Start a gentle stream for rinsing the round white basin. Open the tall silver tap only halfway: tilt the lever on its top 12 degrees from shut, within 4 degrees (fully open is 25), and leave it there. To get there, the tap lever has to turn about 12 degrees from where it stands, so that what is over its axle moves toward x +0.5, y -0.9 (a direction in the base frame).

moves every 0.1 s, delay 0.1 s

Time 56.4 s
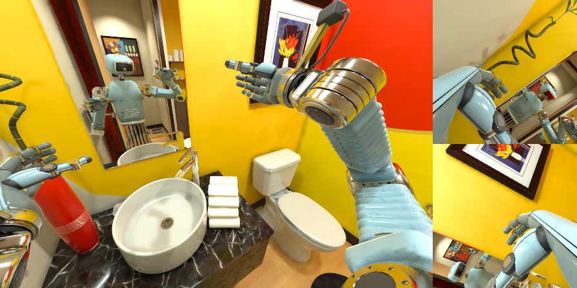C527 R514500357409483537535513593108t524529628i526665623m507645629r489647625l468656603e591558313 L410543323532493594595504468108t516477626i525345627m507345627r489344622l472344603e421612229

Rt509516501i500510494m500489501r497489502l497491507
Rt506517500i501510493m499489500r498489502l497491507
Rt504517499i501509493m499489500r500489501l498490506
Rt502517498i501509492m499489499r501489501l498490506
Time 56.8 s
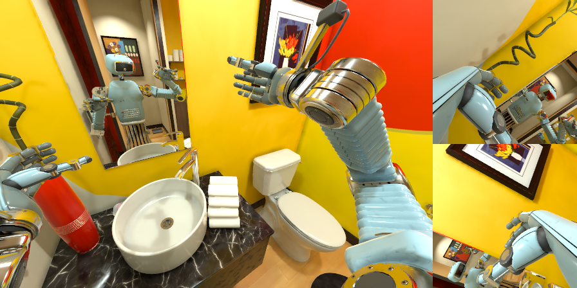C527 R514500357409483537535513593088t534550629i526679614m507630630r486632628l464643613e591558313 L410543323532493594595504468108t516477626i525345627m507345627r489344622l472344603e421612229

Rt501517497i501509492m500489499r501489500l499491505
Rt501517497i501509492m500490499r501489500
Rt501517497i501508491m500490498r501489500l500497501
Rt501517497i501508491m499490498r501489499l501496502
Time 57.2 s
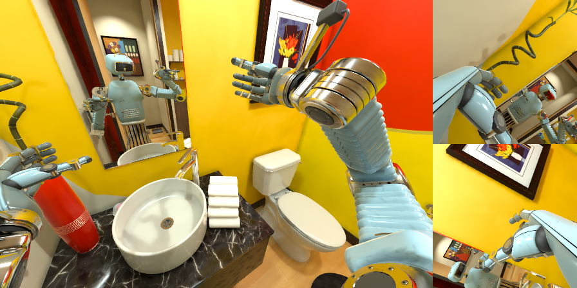C527 R514500357409483537535513593070t535568627i527689605m507618629r487620628l463634618e591558313 L410543323532493594595504468108t516477626i525345627m507345627r489344622l472344603e421612229

Rt501517496i501507491m499490498r501490499l501495502
R504503501501501499500t501517494m500490497r500490498l501495502e519491484
R503508502502499497500t501516493i501504496m500490497r500490498l500499500e542474461
R500512500503497495500t500516492m500491497r500490498l501498500e542468455
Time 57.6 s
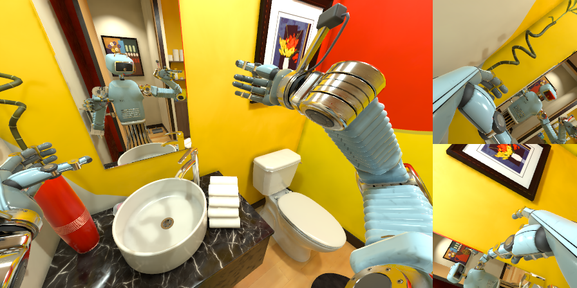C527 R515505357408484536535511593044t537591621i528698595m506604625r487605626l464628621e600555305 L411546322532493594595504468108t516477626i525345627m507345627r489344622l472344603e422615227

R498514499503497494500t500516491i500502498m499491496r501490497l501498501e530470462
R497518502503497493500t500512493i500503496m500491496r501490497l502496501e521475466
R498521503504496492500t500508495m500491496r501491497l502496501e518481468
R500522502504496491500m500492495r500491496l501499500e512489475
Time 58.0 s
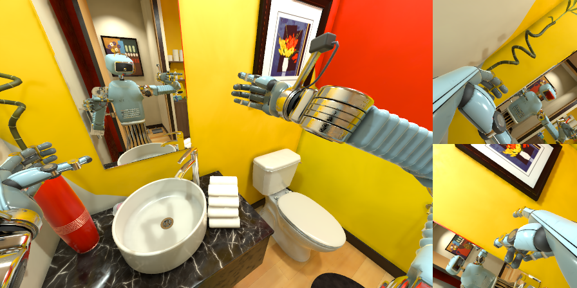C527 R513513357405492530530502595024t537607612i529701590m506593620r489592623l466624622e611545290 L410546322532493594595504468108t516477626i525345627m507345627r489344622l472344603e422615228

R500526502505496489500t500503498i500502498m499492495r500491496l501498500e510500481
R499533505506495487500i500502498m499492495r500491496l501497500e507517487
R499538506507494485500i500502498m500493495r501492495e506525488 Le501500501
R499539506508493485500m500493496r501492495l501496500e505520487
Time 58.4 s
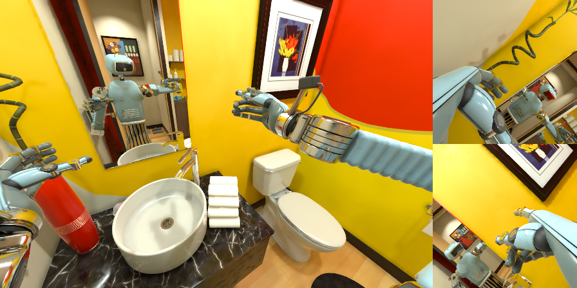C527 R513527359403508523522488597017t537610610i529704588m505583614r489581617l467620622e614550283 L411546322532494594595504468108t516477626i525345627m507345627r489344622l472344603e422615228

R499539505508493485500m499494496r500494496l501496501 L500499499
R498539504507494485500i500500499m500495498r500496496l501495500
R497539505507494484500r500498497l501496500
R497539506508493484500i500500499r500499497
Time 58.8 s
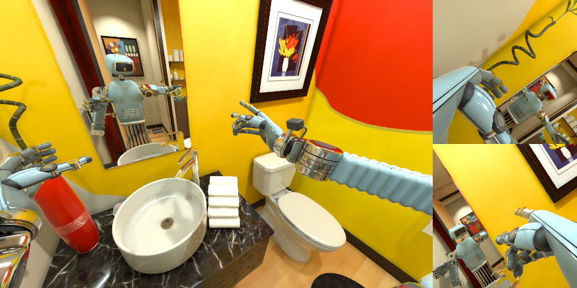C527 R512543360404525516509474596014t537610610i529704587m505577610r489575612l469615622e615555280 L411546322532493594595504468108t516477626i525345627m507345627r489344622l472344603e422615228

R497539505508493485500t500501499r500499497l501496500
R497539505507494485500t500503497r500499497
R496538506507494484500t500505496i500500501r500499497l501496500
R495538506508493484500t500506494r500499497l501497500
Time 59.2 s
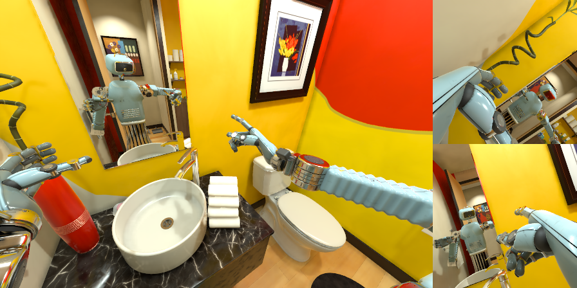C527 R511559363411545511492462592011t537612608i529704586m505576610r489574609l470611622e614556279 L410543323532494594595504468108t516477626i525345627m507345627r489344622l472344603e421612229

R495538506508493484500t500505494
R495538506508494485500t500503496l501498499
R495538506508494485500t500503495l500498499
R494538506507494484500t499504494l500498499
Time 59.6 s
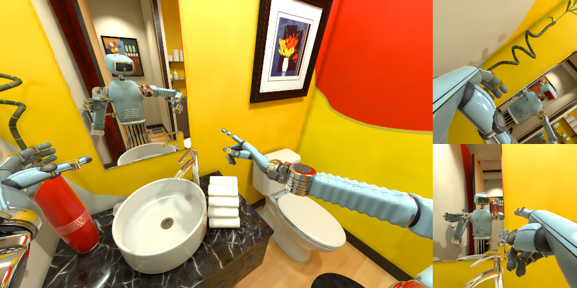C527 R509576366423563509473455585006t537618602i529704587m505576610r489573606l472608622e612560283 L410543323532494594595504468108t516477626i525345627m507345627r489344622l472344603e421612229

R493538506507494484500t499504494l501497499
R492538506508493485500t499504493i500500499l501497499
R492538507508493485500t500503493l501496499
R491537508508494484500t500503494l501497499
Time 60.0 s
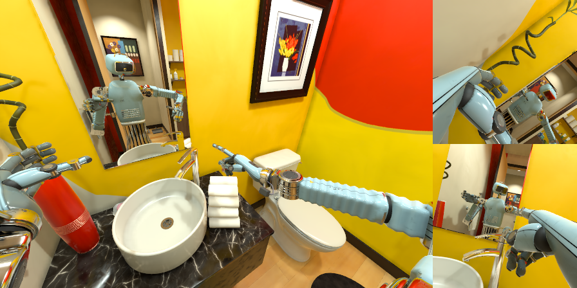C527 R506597368439578510453454575001t536623594i529704587m505576610r489573606l472604620e609566288 L411546322532493595595504468108t516477626i525345627m507345627r489344622l472344603e422615228

R489536508508494484500t500501496l501497499
R488536509508494484500t500501497l501497499
R487534510508494485500l501497499
R485530511507495487500l501497499
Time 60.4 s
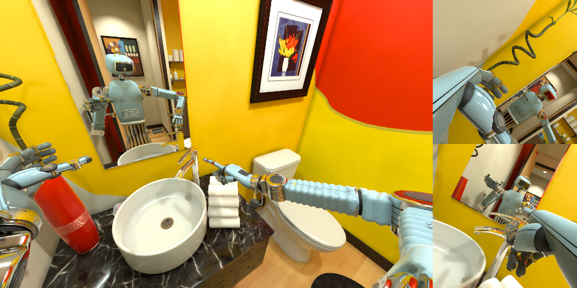C527 R501616373460590516434459562000t536625588i529704586m505576610r489573606l474600619e601568300 L411546322532493595595504468108t516477626i525345627m507345627r489344622l472344603e422615228

R485523510506496489500l501497499
R487515509505497491500l501497499
R491508506503498494500l501498499
R496502503501499497500l501498499
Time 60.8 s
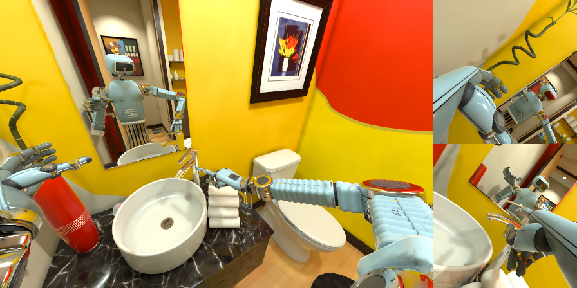C527 R497624377470593521426464556000t536625588i529704586m505576610r489573606l475597618e596567306 L411546322532493595595504468108t516477626i525345627m507345627r489344622l472344603e422615228

Rl501498498
hold
R500500499l502498498
R494500504l502497498
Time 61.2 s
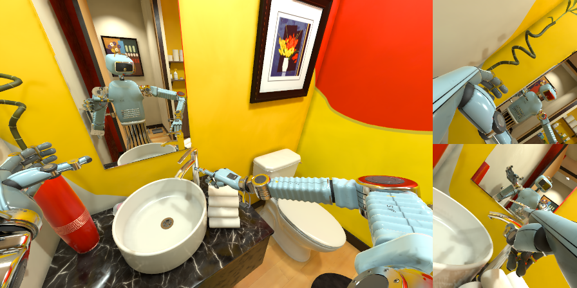C527 R496621378472594521425465556000t536625588i529704586m505576610r489573606l475595616e594563309 L410543323532493594595504468108t516477626i525345627m507345627r489344622l472344603e421612229

R481501513500500501500
R470502522l502497498
R466502525l503497498
R467500524
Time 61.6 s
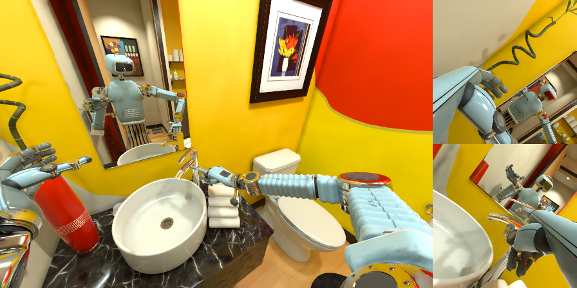C527 R485623386471593521425464556000t536625588i529704586m505576610r489573606l476591614e584565317 L410543323532494594595504468108t516477626i525345627m507345627r489344622l472344603e421612229

R471499521l503498498
R478497516l503498498
R486494510l503498498
R493492506l503498498
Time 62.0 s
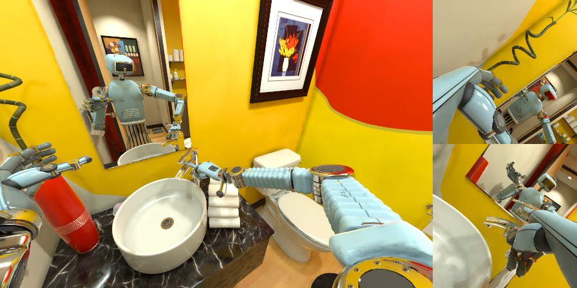C527 R476625392471593521425464555000t536625588i529704586m505576610r489573606l476589612e575568322 L411546322532493595595504468108t516477626i525345627m507345627r489344622l472344603e422615228

R498491503l503498498
R501491501l503498498
R501490500i501500500l503498498
R500492500l503499498
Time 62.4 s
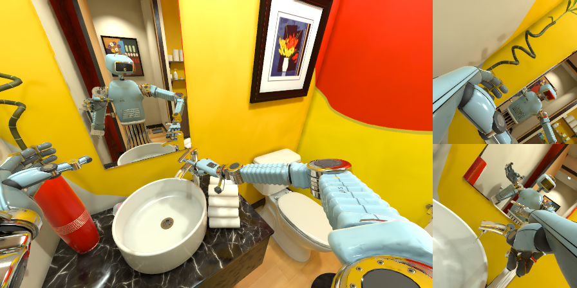C527 R475619394471593521425464556000t536625588i529704587m505576610r489573606l476586610e573562324 L410543323533493594595504468108t516477626i525345627m507345627r489344622l472344603e421612229

R500494500l503499498
R500496500l503499497
Rl503499497
Rl503498497
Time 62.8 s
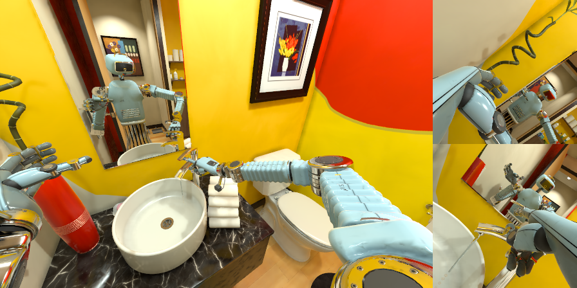C527 R475617395471593521425464556000t536625588i529703588m505576610r489573606l476584607e573560325 L410543323532493594595504468108t516477626i525345627m507345627r489344622l472344603e421612229

Ri500501499l503498497
Ri499501499l503498497
R499498499i499501498l503498497
R499496499i499501498l503498497
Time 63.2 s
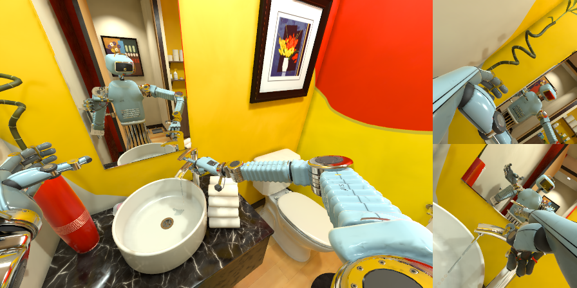C527 R475616395471593521425464556000t536625588i529704588m505576610r489573606l476581604e573560325 L410543323532493594595504468108t516477626i525345627m507345627r489344622l472344603e421612229

R499495499i500501497l503498497
R500496499i501502496l503499497
R500497499i503502496l503499497
Ri504502497l503499497
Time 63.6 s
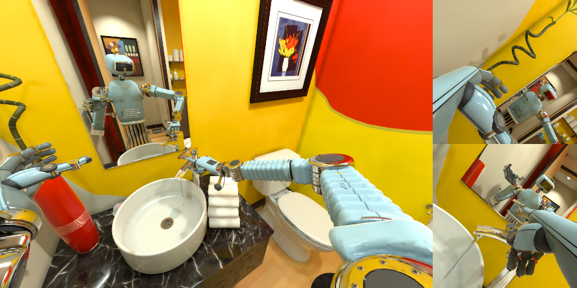C527 R475615394471593521425464556000t536625588i528705586m505576610r489573606l476579600e573559325 L410543323532493594595504468108t516477626i525345627m507345627r489344622l472344603e421612229

Ri504501499l503498497
Ri503500501l503498497
Ri500498504l503498497
R500500500i498500500l502498497
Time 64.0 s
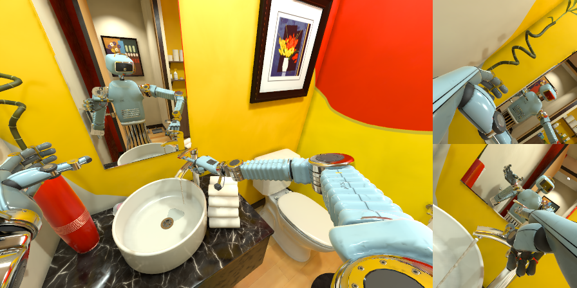C527 R474615394471593521425464556000t536625588i532706585m505576610r489573606l475578598e573559325 L410543323532493594595504468108t516477626i525345627m507345627r489344622l472344603e421612229

Ri497501498l502499497
Ri498501498l503499498
Rl503500499
Rl503500499
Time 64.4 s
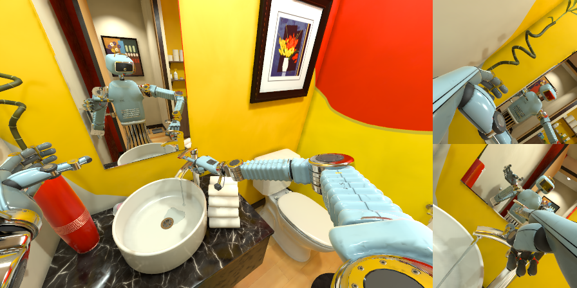C527 R474618393471593521425464556000t536625588i530706585m505576610r489573606l475577595e574562325 L411546322532493594595504468108t516477626i525345627m507345627r489344622l472344603e422615228

Ri500499501l503499499
Rl503499499
Ri500499502l503499499
Rl503499500
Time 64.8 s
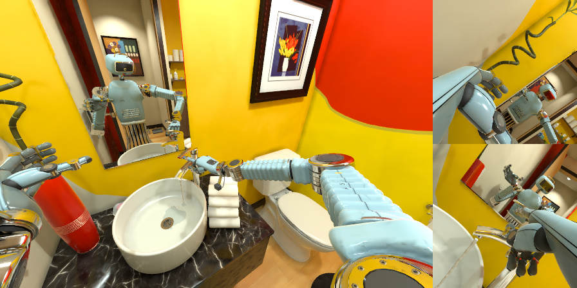C527 R474615394471593521425464556000t536625588i529705586m505576610r489573606l475577595e573559325 L410543323532493594595504468108t516477626i525345627m507345627r489344622l472344603e421612229

Rl503499500
Rl503500499
Rl503500499
Rl503500499
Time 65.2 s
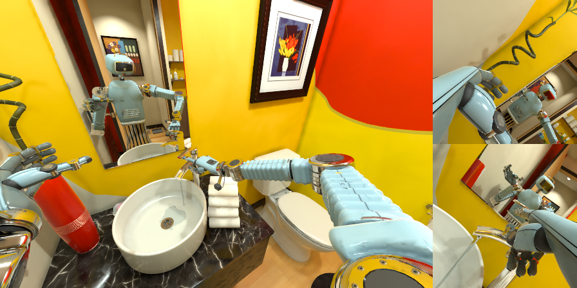C527 R474615394471593521425464556000t536625588i529704587m505576610r489573606l475577595e573559325 L410543323532493594595504468108t516477626i525345627m507345627r489344622l472344603e421612229

Rl503499499
Rl503499499
Rl503499499
Rl503499500
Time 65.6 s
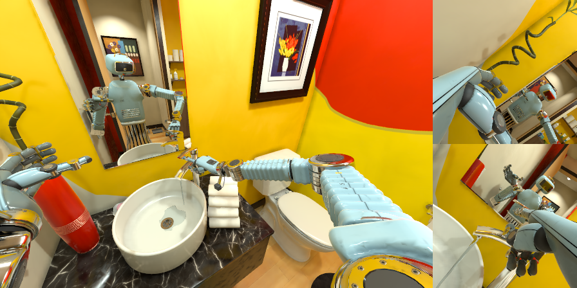C527 R474615394471593521425464556000t536625588i529704587m505576610r489573606l475577595e573559325 L410543323532493594595504468108t516477626i525345627m507345627r489344622l472344603e421612229

Rl503499500
Rl503499500
Rl503500499
Rl503500499
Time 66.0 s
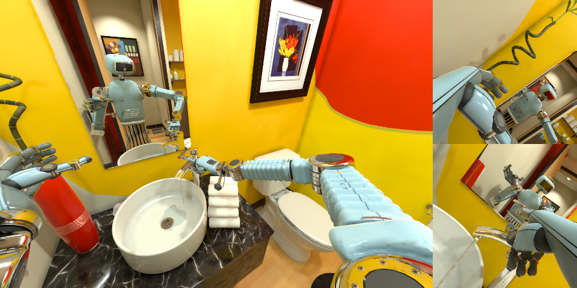C527 R474615394471593521425464556000t536625588i529704587m505576610r489573606l475576596e573559325 L410543323532493594595504468108t516477626i525345627m507345627r489344622l472344603e421612229

Rl503500499
Rl503499499
Rt499497504i500496506m500504503r500504503l503503501
R502502499t492469533i497439541m501536517r499540516l499540512
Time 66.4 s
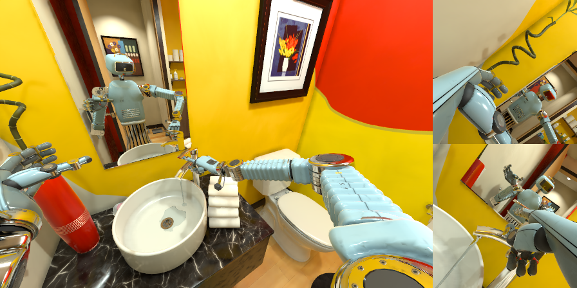C527 R474615394471593521425464556000t536625588i529703589m505576611r489574607l475577596e573559325 L410543323532493594595504468108t516477626i525345627m507345627r489344622l472344603e421612229

R506505497500500499500t483425540i496430538m501549514r497557516l500553512
R513505491t485417531i496457522m501554511r499554512l498557507
R522505485t488435511i497495504m500549502r500546502l497543497
R530503480t494462499i498510502m500529502r501523502l496531491
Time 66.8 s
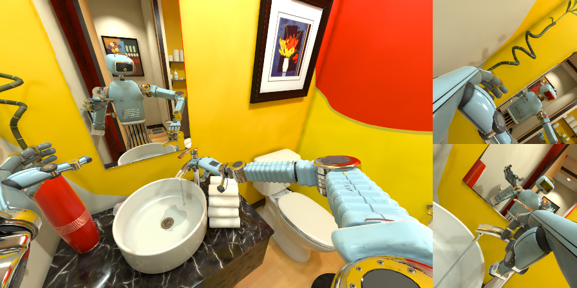C527 R480620390472593521425465556082t520544630i525648626m506637628r487638625l473643608e579563322 L411546322532493594595504468108t516477626i525345627m507345627r489344622l472344603e422615228

R537496475t496479496i500507501m500518499r502515499l499512495
R542490475500499500500t498488497r501508497l501501500
R544483480l501499501
R543478487l500500501
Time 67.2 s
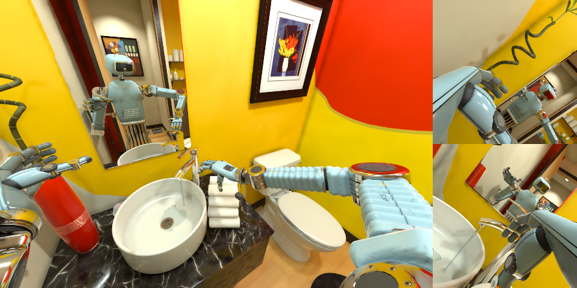C527 R495616381472593522425464555108t516524627i525655627m506655627r489654623l472655604e591560313 L411546322532493594595504468108t516477626i525345627m507345627r489344622l472344603e422615228

R540475493l500501499
R533476497
R524480500 L500500500
R514488502
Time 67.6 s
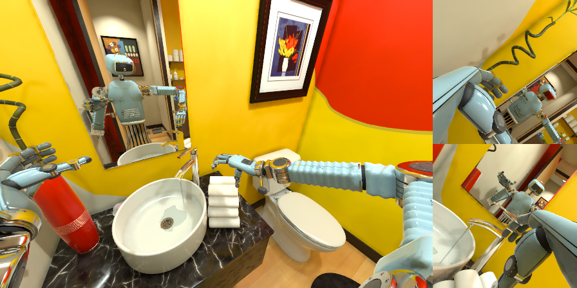C527 R512602380472593522425464555108t516522627i525655627m506655627r488656622l472656603e603548301 L410543323533493594595504468108t516477626i525345627m507345627r489344622l472344603e421612229

R506495501
hold
hold
hold
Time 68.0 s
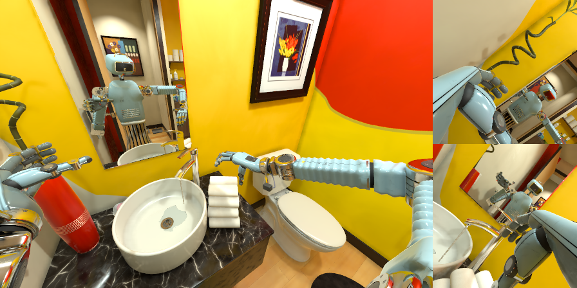C527 R513601380472594521425465555108t516522627i525655627m506655627r488656622l472656603e604547300 L410543323532493594595504468108t516477626i525345627m507345627r489344622l472344603e421612229

hold
hold
hold
hold
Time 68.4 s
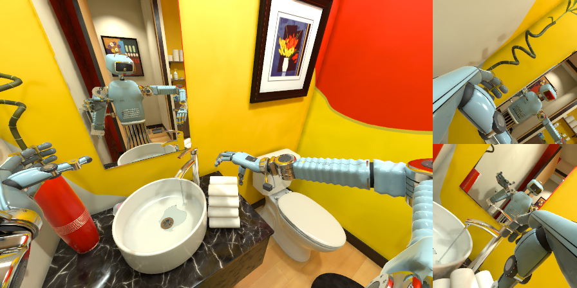C527 R513601380472594521425465555108t516522627i525655627m506655627r488656622l472656603e604547300 L410543323532493594595504468108t516477626i525345627m507345627r489344622l472344603e421612229

hold
hold
R500500500
hold
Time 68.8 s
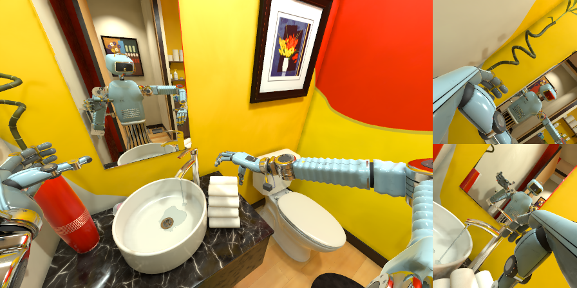C527 R513601380472594521425465555108t516522627i525655627m506655627r488656622l472656603e604547300 L410543323532493594595504468108t516477626i525345627m507345627r489344622l472344603e421612229

hold
hold
hold
hold
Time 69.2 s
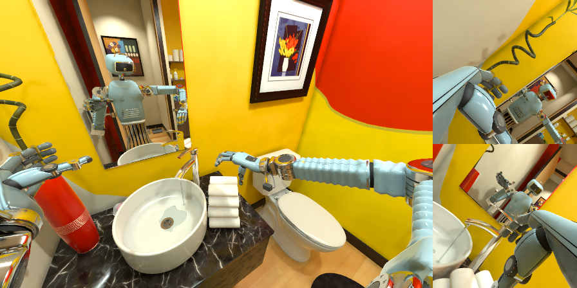C527 R514601380472594521425465555108t516522627i525655627m506655627r488656622l472656603e604547300 L410543323533493594595504468108t516477626i525345627m507345627r489344622l472344603e422612229

hold
hold
hold
hold
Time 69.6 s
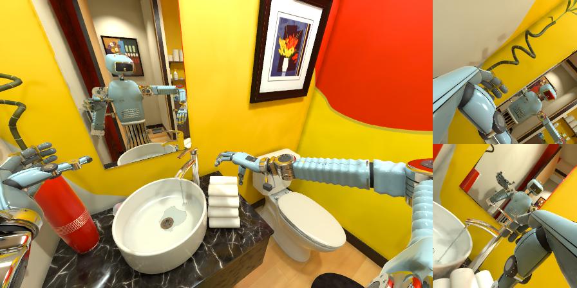C527 R514601380472594521425465555108t516522627i525655627m506655627r488656622l472656603e604547300 L410543323533493594595504468108t516477626i525345627m507345627r489344622l472344603e422612229

hold
hold
hold
hold
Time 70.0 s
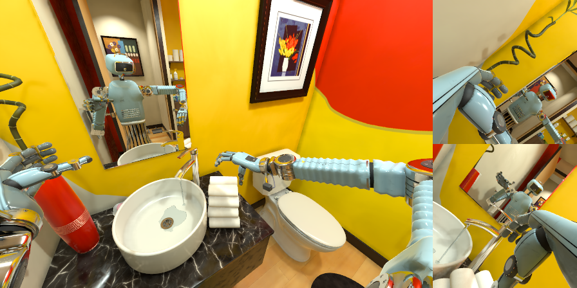C527 R514601380472594521425465555108t516522627i525655627m506655627r488656622l472656603e604547300 L410543323532493594595504468108t516477626i525345627m507345627r489344622l472344603e422612229

hold
hold
hold
hold
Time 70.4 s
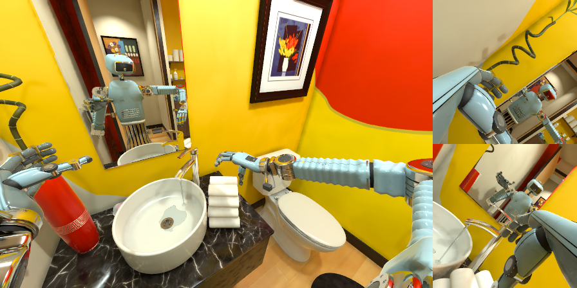C527 R514601380472594521425465555108t516522627i525655627m506655627r488656622l472656603e604547300 L410543323532493594595504468108t516477626i525345627m507345627r489344622l472344603e422612229

hold
hold
hold
hold
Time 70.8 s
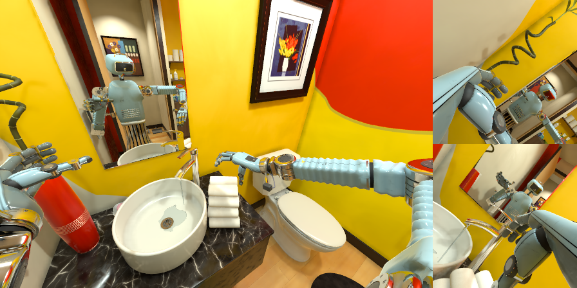C527 R514601380472594521425465555108t516522627i525655627m506655627r488656622l472656603e604547300 L410543323532493594595504468108t516477626i525345627m507345627r489344622l472344603e422612229

hold
hold
hold
hold
